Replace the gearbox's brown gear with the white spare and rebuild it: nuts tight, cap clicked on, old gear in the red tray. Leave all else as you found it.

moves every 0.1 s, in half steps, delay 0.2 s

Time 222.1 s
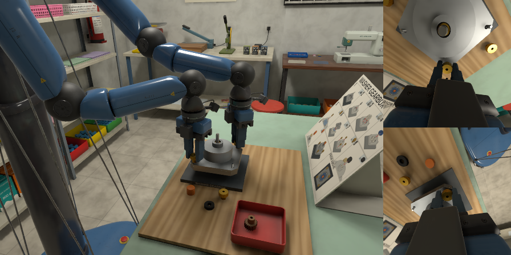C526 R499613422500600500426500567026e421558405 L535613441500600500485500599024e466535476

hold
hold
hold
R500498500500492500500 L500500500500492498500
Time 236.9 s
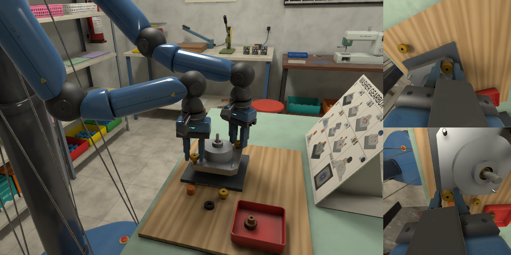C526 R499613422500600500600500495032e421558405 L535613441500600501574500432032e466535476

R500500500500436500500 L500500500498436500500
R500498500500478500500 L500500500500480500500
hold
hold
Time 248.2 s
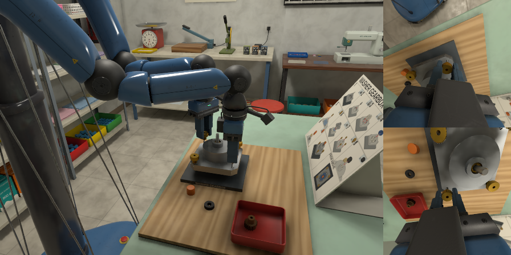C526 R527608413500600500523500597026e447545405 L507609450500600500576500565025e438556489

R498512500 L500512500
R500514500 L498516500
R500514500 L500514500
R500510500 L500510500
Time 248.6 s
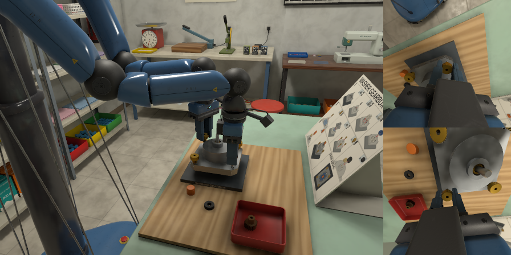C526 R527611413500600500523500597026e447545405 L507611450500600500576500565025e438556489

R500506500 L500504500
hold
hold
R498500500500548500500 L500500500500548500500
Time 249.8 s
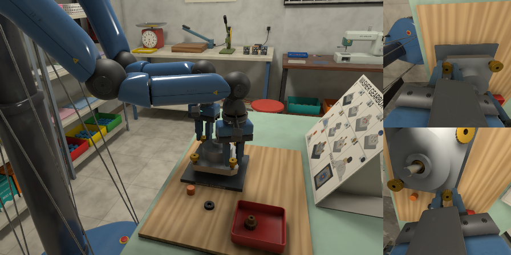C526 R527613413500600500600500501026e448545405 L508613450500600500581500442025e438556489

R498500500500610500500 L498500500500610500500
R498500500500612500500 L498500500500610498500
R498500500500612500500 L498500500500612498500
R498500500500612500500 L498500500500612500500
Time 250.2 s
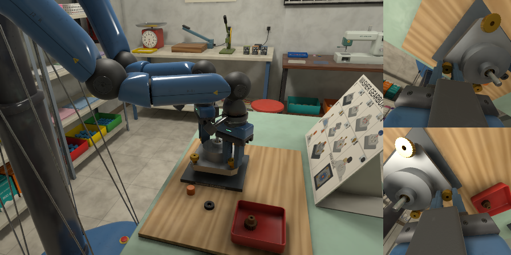C526 R527613413500600500566500425026e448544405 L508613450500600500509500400025e438556489

R498500500500612500500 L498500502502612500500
R498500500500612500500 L498500502502612500500
R498500500500612500500 L498500502502612500500
R498500500500612500500 L500500500500612500500
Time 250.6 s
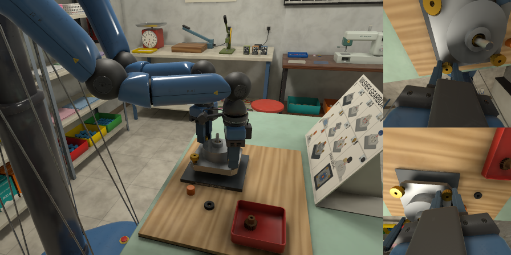C526 R527613413500600500486500401026e448544405 L508613450500600500430500428025e438556489

R498500500500612500500 L500500500500612500500
R498500500500612500500 L500500502500612500500
R498500500500612500500 L500500502500612500500
R498500502500612500500 L500500502500612498500
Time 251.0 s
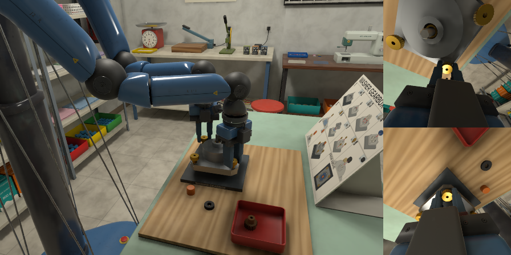C526 R527613413500600500415500447026e448545405 L507613450500600500400500506024e438556489

R498500502500610500500 L500500502500610498500
R498500500500610500500 L500500500500610498500
R498500500500612500500 L500500500500612498500
R498500500500612500500 L500500500500612498500
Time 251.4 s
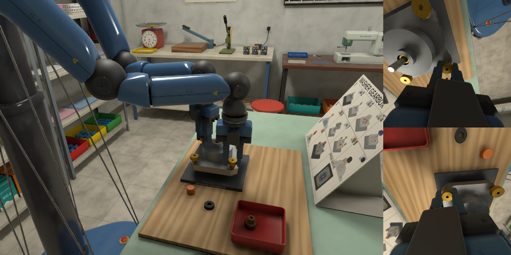C526 R527613413500600500404500529026e448545405 L507613450500600500439500580024e438556489

R498502502500604500510 L500502500500604500510
R498502502500564500506 L500502500500564500508
R498502502500522500500 L500502500500522498500
hold
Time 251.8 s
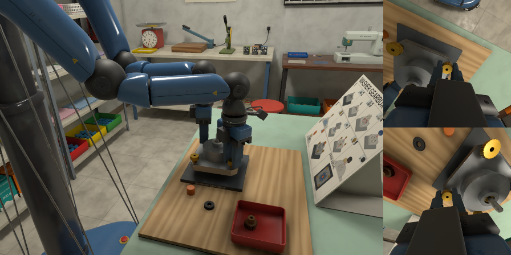C526 R527613413501600500453500588026e447545405 L507613450499600500514500599024e438555489

R502498500
hold
R500498500500492500500 L500498500500492500500
R500500500500452500500 L500498500500452500500
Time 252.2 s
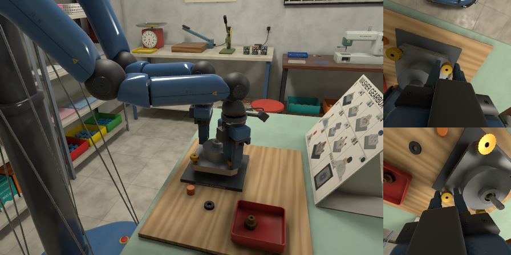C526 R527613413500600500457500590032e447545405 L507614450500600500518500598032e438556489

R500500500500410500500 L500498500500410500500
R500498500500392500500 L500500500500392500500
R500498500500390500500 L500500500500390500500
R500500500500388500500 L500498500500388500500
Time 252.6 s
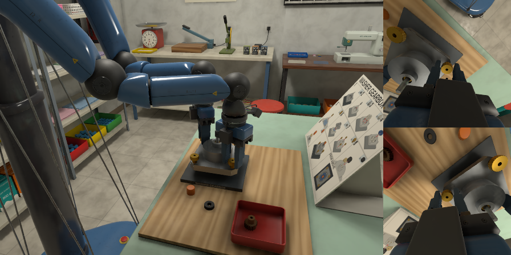C526 R527613413500600500421500561032e448545405 L507613450500600500472500596032e438556489

R500500500500388500500 L500498500500388500500
R498498500500390500500 L500500500500390500500
R498498500500390500500 L500500500500390500500
R500500500500388500500 L498498500500388500500
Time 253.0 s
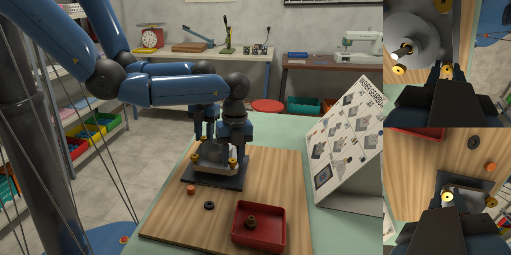C526 R527613413500600500402500480032e448545405 L508613450500600500409500541032e438556489

R500500500500388500500 L498498500500388500500
R500498500500390500500 L500500500500390500500
R500498500500390500500 L500500500500390500500
R500500500500390500500 L500498500500390500500
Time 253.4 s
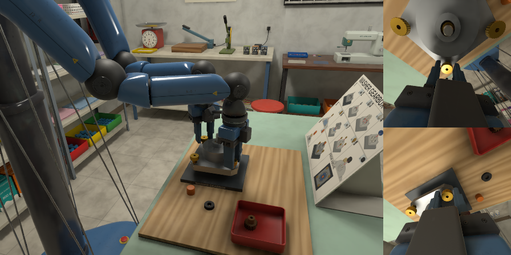C526 R527613413500600500451500413032e448545405 L507613450500600500409500458032e438556489

R498500500500388500500 L500498500500388500500
R500500500500388500500 L500500500500388500500
R500500500498390500500 L498500500500390500500
R500498500498390500500 L500500500498390500500
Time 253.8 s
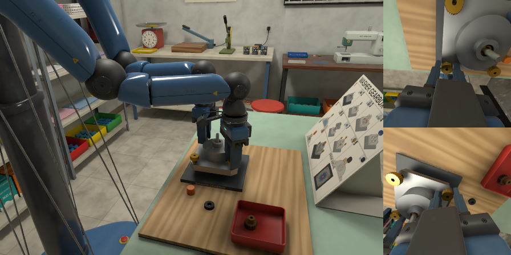C526 R527613413500600501534501406032e448545405 L508613450500600500472500404032e438555489

R498498500500388500500 L500500500498388500500
R500500500500388500500 L498498500500388500500
R500500500500390500500 L498498500500390500500
R500498500500390500500 L500500500500390500500
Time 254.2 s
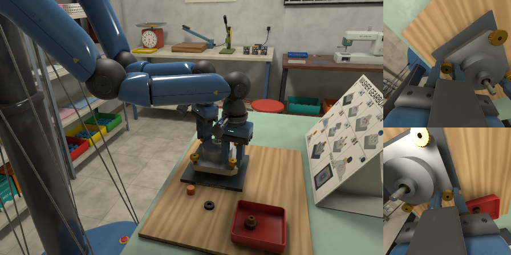C526 R527613413500600500593500464032e448544405 L508613450500600500555500416032e438555489

R498500500500396500468 L500500500500396500468
R498500500500436500500 L500498500500436500500
R500498500500480500500 L500498500500480500500
hold
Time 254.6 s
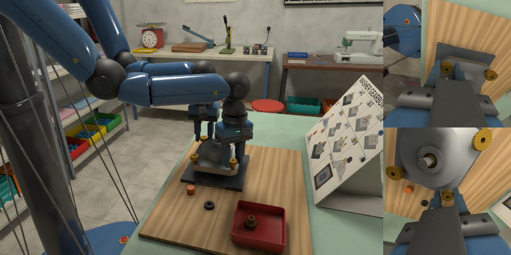C526 R527613413500600500592500540032e448545405 L508613450500600500598500479032e438556489

R500500500500500500500 L500500500
hold
R500500500500508500500 L500500500500508500500
R498500500500548500500 L500500500500546500500
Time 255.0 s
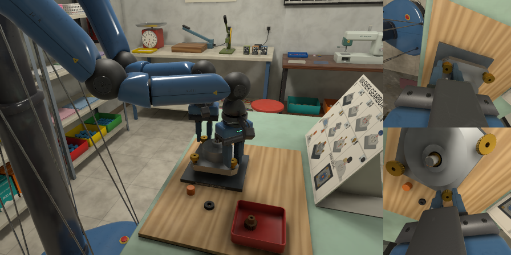C526 R527613413500600500590500543026e448545405 L507613450500600500598500482024e438555489

R498500500500590500500 L500500500500590500500
R498500500500606500500 L500500500500608500500
R498500500500610500500 L500500500500610500500
R498500500500612500500 L500500500500610500500
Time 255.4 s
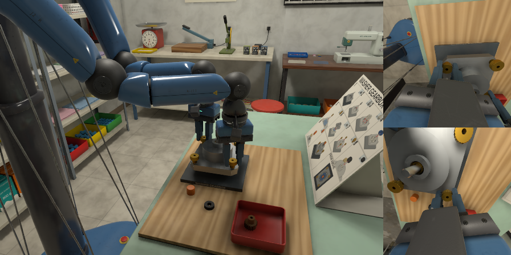C526 R527613413500600500600500498026e448545405 L507613450500600500580500440024e438555489

R498500500500612500500 L500500500500612500500
R498500500500612500500 L500500500500612500500
R498500500500610500500 L500500500500610500500
R498500500500610500500 L500500500500612500500
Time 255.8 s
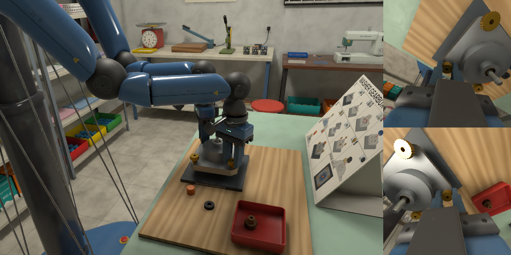C526 R527613413500600500564500423026e448544405 L507613450500600500507500400024e438556489

R498500500500612500500 L500500500500612500500
R498500500500612500500 L500500500500610500500
R498500500500612500500 L500500500500612500500
R498500500500610500500 L500500500500612500500
